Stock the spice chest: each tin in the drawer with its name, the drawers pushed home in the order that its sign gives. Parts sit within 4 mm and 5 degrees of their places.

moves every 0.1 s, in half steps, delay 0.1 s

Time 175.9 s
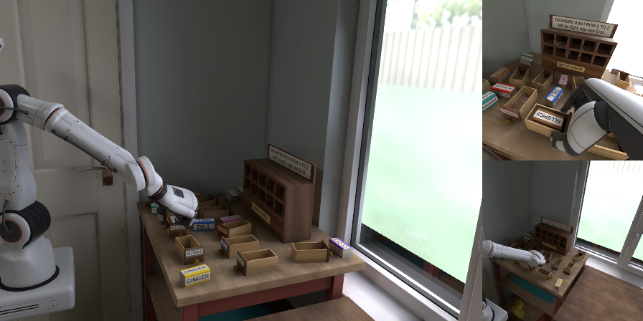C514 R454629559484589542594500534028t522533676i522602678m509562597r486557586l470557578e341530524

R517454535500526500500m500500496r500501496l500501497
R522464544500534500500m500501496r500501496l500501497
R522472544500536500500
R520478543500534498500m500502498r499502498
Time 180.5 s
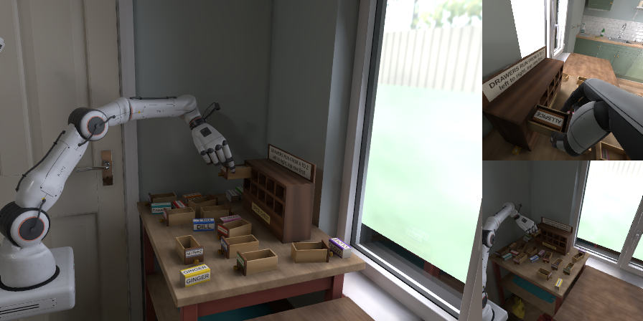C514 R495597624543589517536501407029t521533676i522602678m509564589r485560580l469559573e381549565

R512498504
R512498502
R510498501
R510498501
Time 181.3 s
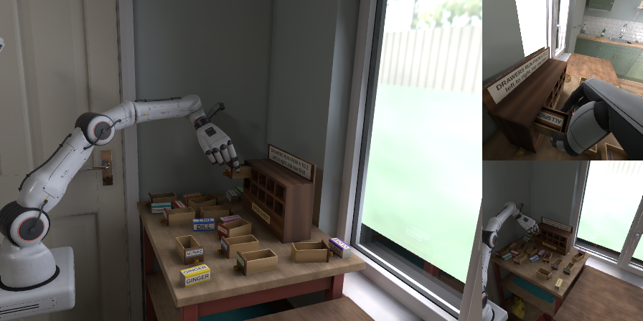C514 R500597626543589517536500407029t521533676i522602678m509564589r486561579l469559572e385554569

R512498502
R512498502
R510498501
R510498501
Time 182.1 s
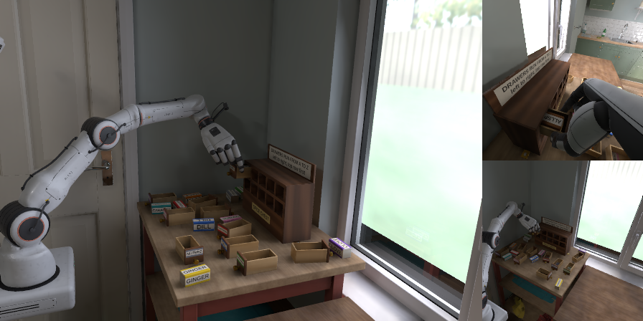C514 R503597627543589517536500407029t521533676i522602678m509564589r486561579l469559572e388558571

R498498498t502515497i501485497
Rt500501500i500499500
Rt500499500i500501500
Rt500499500i501501500
Rt500498500i500501500
R495498495t500498500i500502500
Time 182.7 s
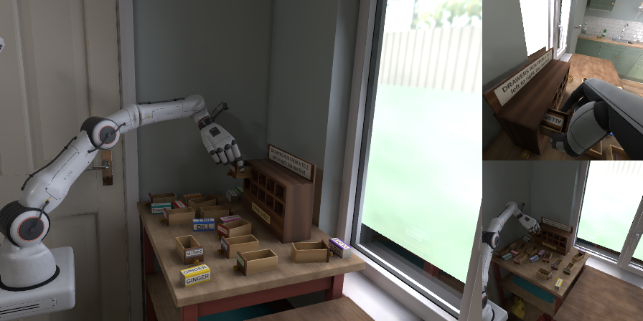C514 R503597627543588517537500407032t521531676i522604678m509564589r486561579l469559572e388557571

R477500489500494500500t500492500i500507500m500499505r500498503l500499502
R458500482500486500500m500498510r500497509l500499505
R443500475502480500500i500504500m500497511r500499507l501496506
R439506475502474500500m500500508r500499504l501498507
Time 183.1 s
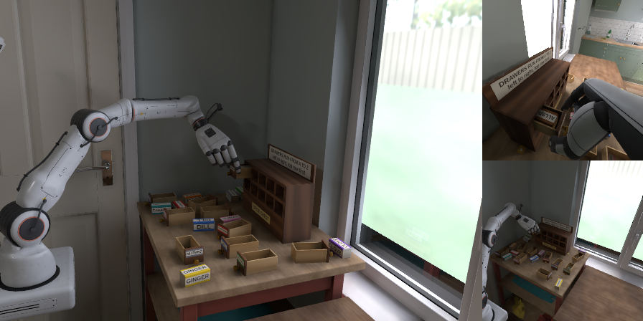C514 R497597625542588521543500410042t521523676i521611678m509562597r486558585l469558576e383550566

R446510484500468500500m500500506r500500503l500500504
R456514493500464502500l500501504
R464516499500464502500r500500503
R466516499500466502500m500500501r500500503l501499503
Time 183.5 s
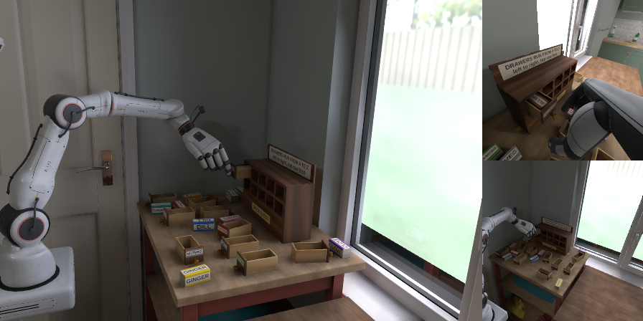C514 R486600623536588531564501423042t521522676i521611678m509562604r486558589l469557582e369538552

R469510503500466502500r500500503l501499501
R478506509500468500500r500500503l501499501
R491502509500476500500r500499502
R503500509500486500500
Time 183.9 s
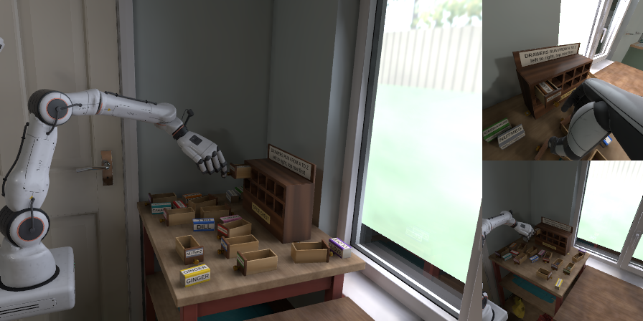C514 R480603625527589538581500442042t521522676i521611678m509562605r486558593l470555584e362534543

R513496508
R519498507502498500500
R527498508
R539496512
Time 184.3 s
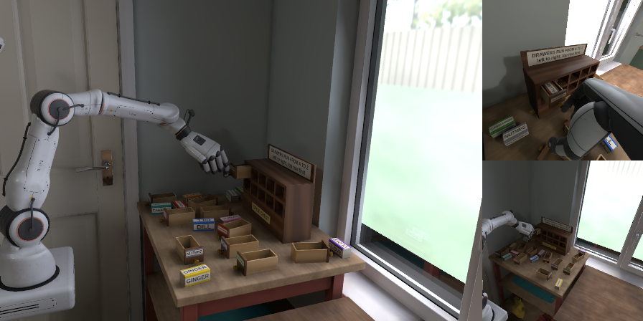C514 R483603628525589539584501445042t521522676i521609678m509562605r486557594l470555584e364534544

R546496515
R546498515
R538496514i501503500
R527496508i501504500
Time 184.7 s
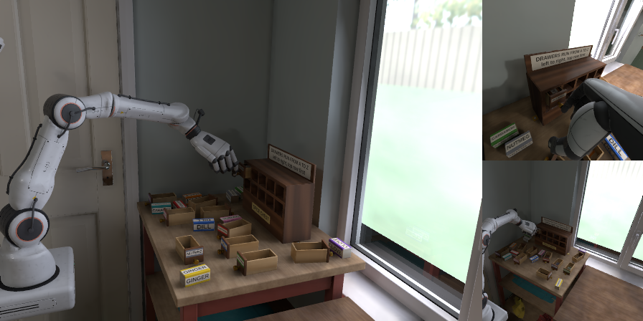C514 R492603631524589539584501445041t521522676i521609678m509562605r486557594l470555584e370537549

R521496505
R518496505
Ri501503501
hold
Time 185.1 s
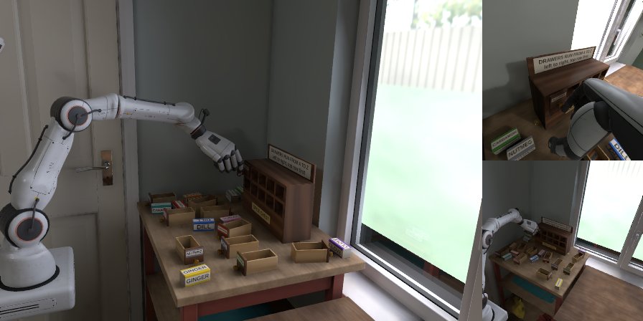C514 R496603633525589539583501445042t521522676i520609677m509562605r486557594l470555584e374540552

R502496500i502504501
hold
R500498498i502505500
R483498489
R463498478498496500500
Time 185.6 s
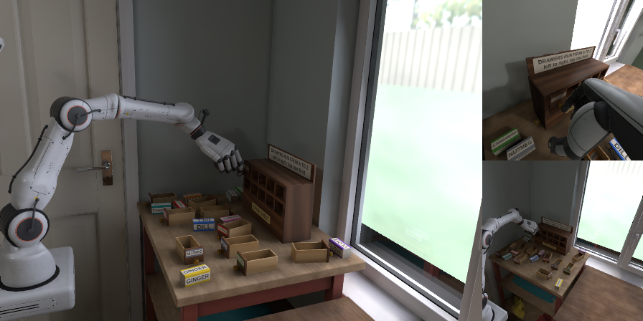C514 R495603632525588540583501445043t521522676i522613678m509562605r486557594l470555584e373539551

R443500461496490501500i500500501
R431502447493486503500i499497500
R426502438493484503500
R426504438493484505500
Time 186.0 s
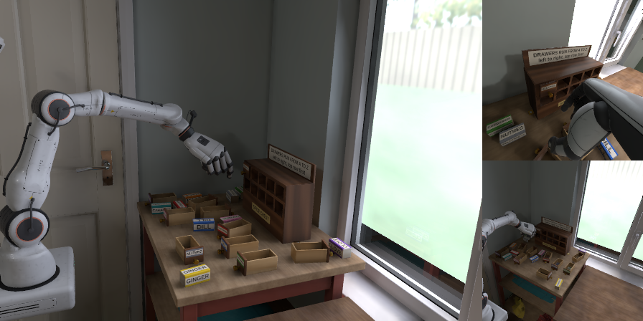C514 R483604624521590538587500451043t521522676i522612678m509562605r486557594l470555584e364534543

R428506439491484505500
R428506441491484505500
R433504445491484505500
R443504451493486503500
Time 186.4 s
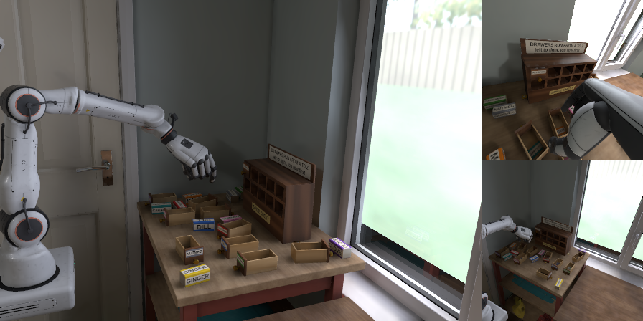C514 R467605611515592536593499462043t521522676i521611678m509562605r486557594l470555584e350530530

R455502461495490503500
R469502475495494503500
R486502488
hold
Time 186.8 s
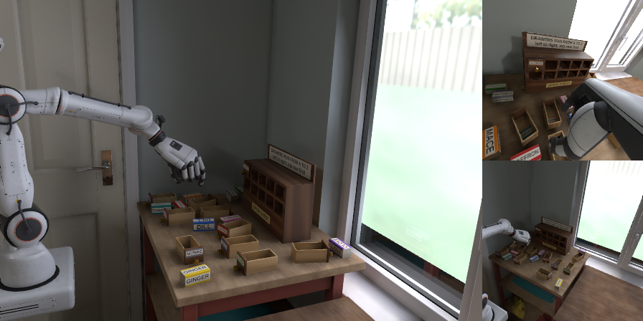C514 R458606603512593533595499469043t521522676i521611678m509562605r486557594l470555584e341530521

hold
R500498500
hold
B506506500
